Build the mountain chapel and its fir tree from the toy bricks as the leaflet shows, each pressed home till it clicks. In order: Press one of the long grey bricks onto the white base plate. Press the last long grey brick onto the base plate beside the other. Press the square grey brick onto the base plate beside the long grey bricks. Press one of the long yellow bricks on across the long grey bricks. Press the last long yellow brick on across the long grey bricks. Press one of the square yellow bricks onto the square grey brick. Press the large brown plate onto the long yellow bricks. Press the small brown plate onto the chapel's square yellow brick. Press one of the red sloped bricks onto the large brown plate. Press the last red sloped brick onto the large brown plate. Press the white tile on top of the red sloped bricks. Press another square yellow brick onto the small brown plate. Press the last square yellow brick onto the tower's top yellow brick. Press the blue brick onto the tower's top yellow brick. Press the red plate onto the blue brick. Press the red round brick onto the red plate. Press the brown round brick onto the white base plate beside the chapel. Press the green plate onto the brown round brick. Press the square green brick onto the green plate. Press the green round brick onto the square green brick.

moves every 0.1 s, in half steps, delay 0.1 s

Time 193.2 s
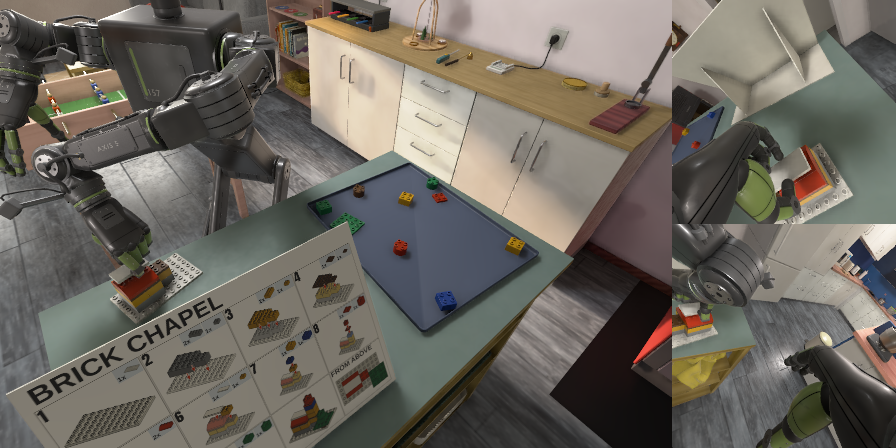C544 R353605408500600499478499402096t515488623i521606624m504606625r487607622l472604602e285561455 L404641363500600500420501559016t517475607i517433608m506455563r490458556l478458551e455571392

L503510497
L502506499t499492496r500499500
L502504501
L502506501
L502506501
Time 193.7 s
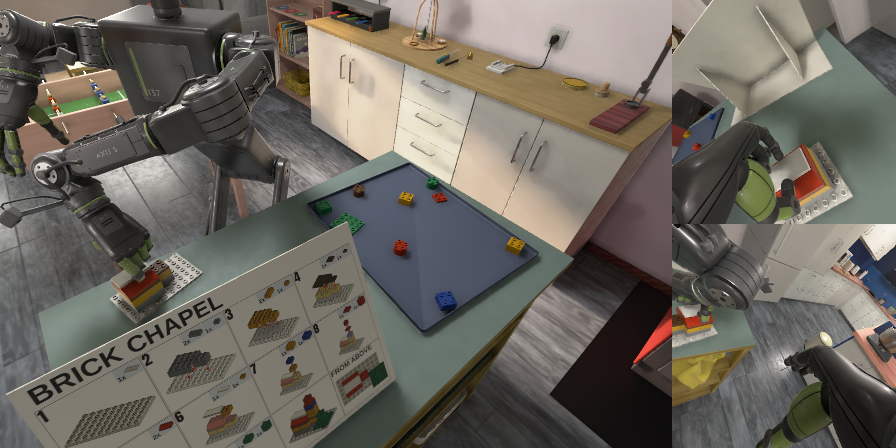C544 R353605408500600499478499402096t515488623i521606624m504606625r487607622l472604602e285561455 L404644362503600502420501560016t517475607i517433608m506455563r490457556l478458551e454573392

hold
hold
L502500501
L503496503
L503496503502500499500
hold
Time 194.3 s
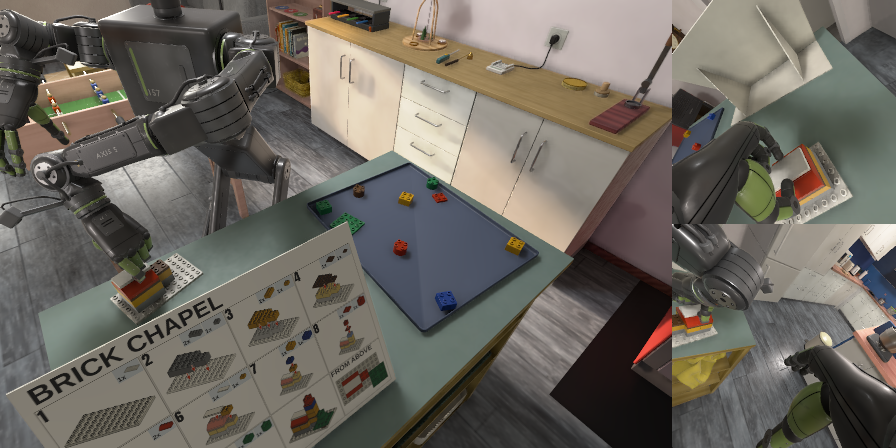C544 R353605408500600500478499402096t515488623i521606624m504606625r487607622l472604602e285561455 L404644362503600502420501560016t517475607i517433608m506455563r490457556l478458551e454573392

L502498501
hold
L502504501
L502508501
hold
L503508503502500499500
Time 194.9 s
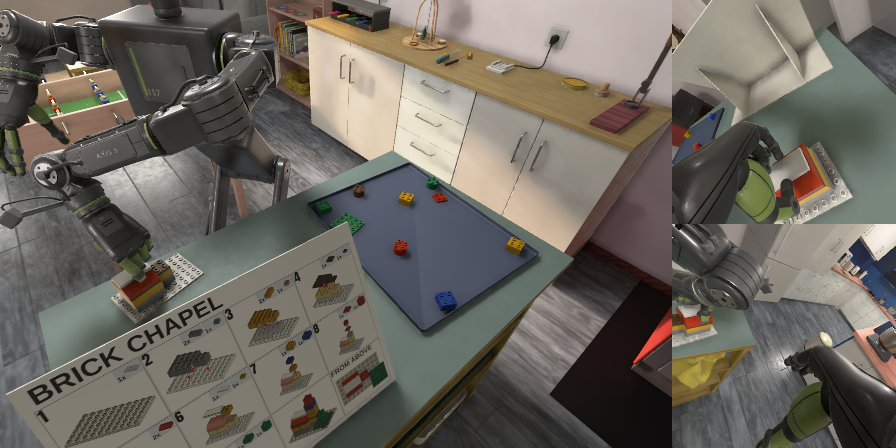C544 R353605408500600499478499402096t515488623i521606624m504606625r487607622l472604602e285561455 L404644362503600502420501560016t516475606i517432608m506455563r490457556l478458551e453573392

hold
hold
L503502503
L503496503
L505496503502500499500
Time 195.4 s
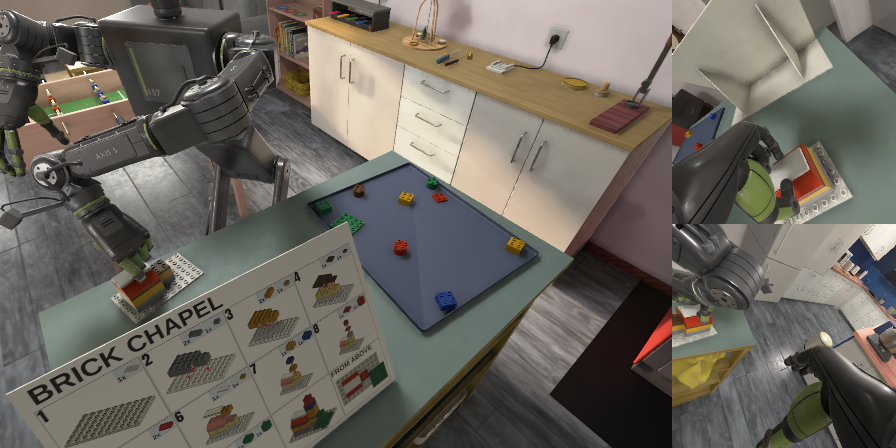C544 R353605408500600499478499402096t515488623i521606624m504606625r487607622l472604602e285561455 L404644362504600503420501560016t516474606i517432608m506455563r490457556l478458551e453573392

L505498503501498498500
hold
L501500502
L501504502
L501508502
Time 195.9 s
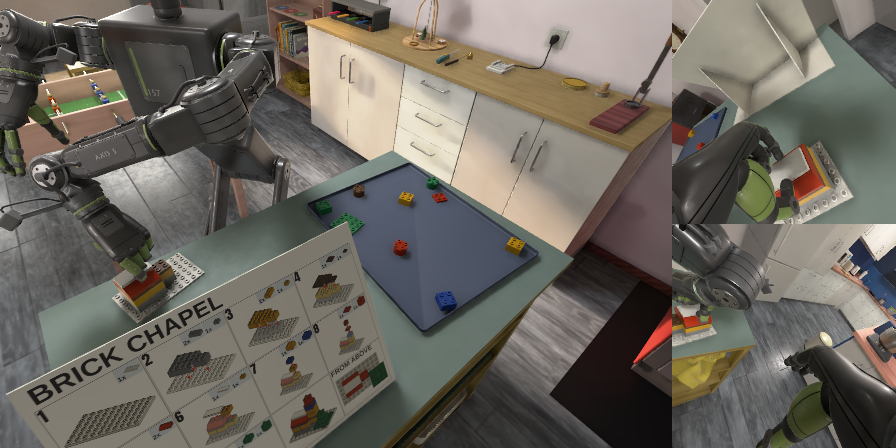C544 R353605408500600499478499402096t515488623i521606624m504606625r487607622l472604602e285561455 L405644362505600504419502559016t516474606i517432608m506455563r490457556l478458551e453573392

hold
hold
L502500501
L502492501
L501492502
L501492502
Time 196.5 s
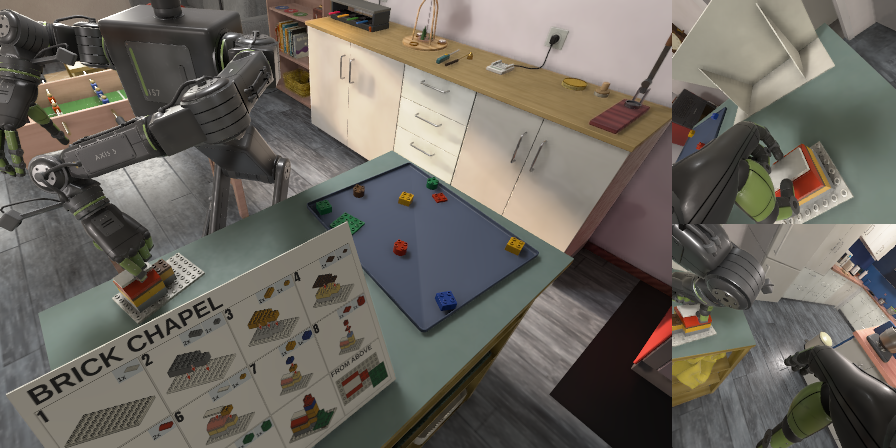C544 R353605408500600500478499402096t515488623i521606624m504606625r487607622l472604602e285561455 L405644362505600504419502559016t516474606i517432609m506455563r490457556l478458551e453573392

hold
hold
hold
hold
L502496501501500498500
L503494503501500496500
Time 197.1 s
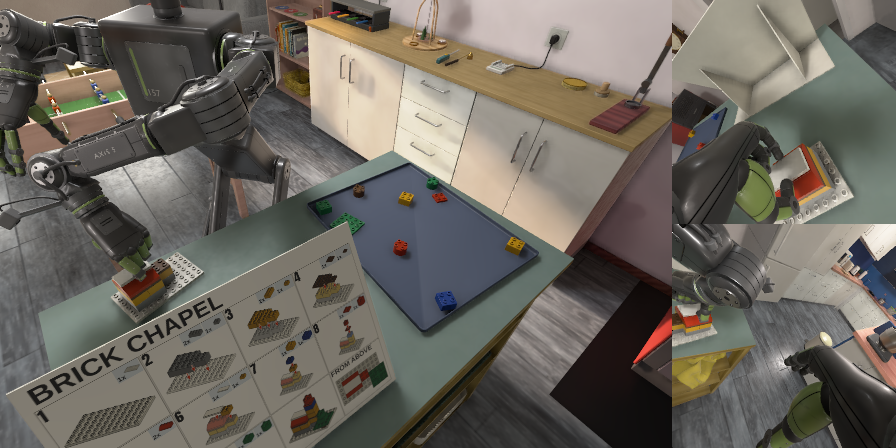C544 R353605408500600499478499402096t515488623i521606624m504606625r487607622l472604602e285561455 L404643362505600504419502559016t516474606i517432609m506455563r490457556l478458551e453573392

L503496503
L502500501
L502504501
L502506501
hold
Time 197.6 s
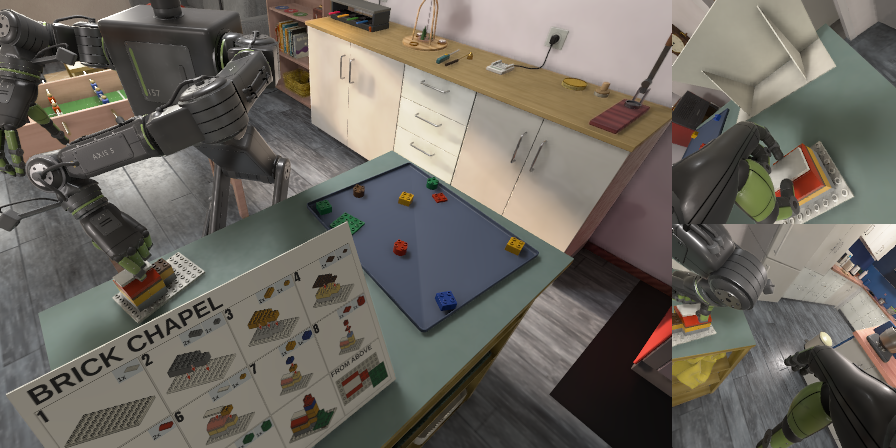C544 R353605408500600499478499402096t515488623i521606624m504606625r487607622l472604602e285561455 L405643362507600504420503559016t516474606i517432609m506455563r490457556l478458551e452573392

hold
L501500504t501493498i502510495
hold
L501498502
L502494501
L502494501499500498500
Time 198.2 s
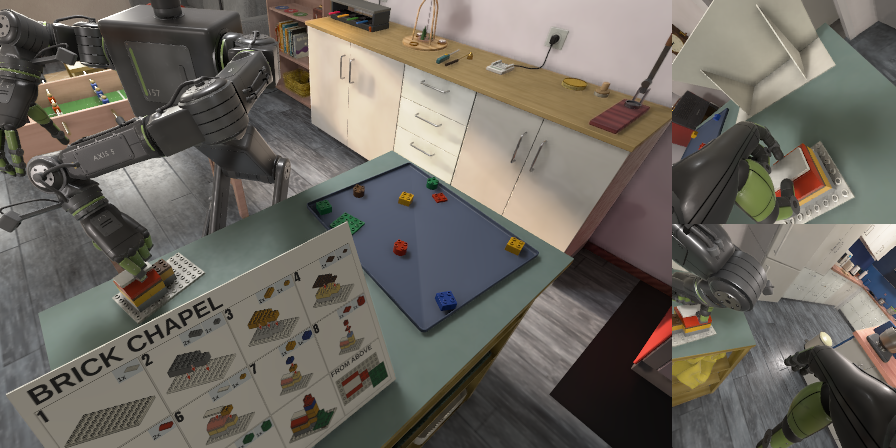C544 R353605408500600499478499402096t515488623i521606624m504606625r487607622l472604602e285561455 L405644363507600504420503559016t517474607i517433608m506455563r490457556l478458551e452574392

L502494501497500497500
L502498501497500497500
hold
L502502501499500498500
L502506501
